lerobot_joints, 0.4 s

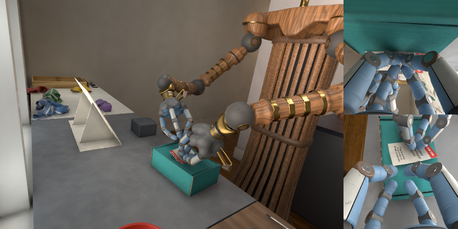R joints 35 41 -61 83 74 -77 69, 754 -17 992, 8 71 -70, 76 -49 -42, 25, tips 0 -22 179, 21 0 179, 0 22 179, -23 0 179. L joints 38 73 -103 70 117 -52 -111, 793 90 961, 3 -65 -76, 62 61 -49, 7, tips 0 12 178, 14 0 178, 0 -14 179, -14 0 179. Torso joints 478. Base. Camera 1262 598 1323, -57 -77 -29, -82 56 11
{"right_j1.pos": 34.9, "right_j2.pos": 40.9, "right_j3.pos": -60.5, "right_j4.pos": 83.0, "right_j5.pos": 73.6, "right_j6.pos": -76.6, "right_j7.pos": 69.5, "right_grip.pos": 13, "right_thumb_x.pos": 0.0, "right_thumb_y.pos": -22.1, "right_thumb_z.pos": 178.7, "right_index_x.pos": 21.5, "right_index_y.pos": 0.1, "right_index_z.pos": 178.9, "right_middle_x.pos": 0.4, "right_middle_y.pos": 22.1, "right_middle_z.pos": 178.9, "right_ring_x.pos": -22.8, "right_ring_y.pos": -0.4, "right_ring_z.pos": 179.4, "left_j1.pos": 37.9, "left_j2.pos": 72.6, "left_j3.pos": -102.8, "left_j4.pos": 70.1, "left_j5.pos": 117.2, "left_j6.pos": -51.7, "left_j7.pos": -111.1, "left_grip.pos": 4, "left_thumb_x.pos": 0.0, "left_thumb_y.pos": 12.4, "left_thumb_z.pos": 177.8, "left_index_x.pos": 13.6, "left_index_y.pos": 0.0, "left_index_z.pos": 178.4, "left_middle_x.pos": -0.2, "left_middle_y.pos": -14.2, "left_middle_z.pos": 178.8, "left_ring_x.pos": -14.1, "left_ring_y.pos": -0.1, "left_ring_z.pos": 178.8, "t1.pos": 477.6, "forward.pos": 0.0, "left.pos": 0.0, "turn_left.pos": 0.0}

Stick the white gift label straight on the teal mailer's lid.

{"right_j1.pos": 36.6, "right_j2.pos": 41.5, "right_j3.pos": -60.2, "right_j4.pos": 83.7, "right_j5.pos": 74.6, "right_j6.pos": -78.2, "right_j7.pos": 69.0, "right_grip.pos": 12, "right_thumb_x.pos": 0.0, "right_thumb_y.pos": -22.1, "right_thumb_z.pos": 178.7, "right_index_x.pos": 21.9, "right_index_y.pos": 0.1, "right_index_z.pos": 179.0, "right_middle_x.pos": 0.3, "right_middle_y.pos": 21.7, "right_middle_z.pos": 178.7, "right_ring_x.pos": -23.0, "right_ring_y.pos": -0.2, "right_ring_z.pos": 179.5, "left_j1.pos": 37.6, "left_j2.pos": 73.6, "left_j3.pos": -103.4, "left_j4.pos": 70.8, "left_j5.pos": 116.4, "left_j6.pos": -51.6, "left_j7.pos": -109.4, "left_grip.pos": 19, "left_thumb_x.pos": 0.0, "left_thumb_y.pos": 40.0, "left_thumb_z.pos": 184.3, "left_index_x.pos": 22.6, "left_index_y.pos": 0.0, "left_index_z.pos": 178.4, "left_middle_x.pos": -0.2, "left_middle_y.pos": -22.7, "left_middle_z.pos": 178.8, "left_ring_x.pos": -22.6, "left_ring_y.pos": -0.1, "left_ring_z.pos": 178.8, "t1.pos": 477.6, "forward.pos": -0.1, "left.pos": 0.0, "turn_left.pos": 0.0}
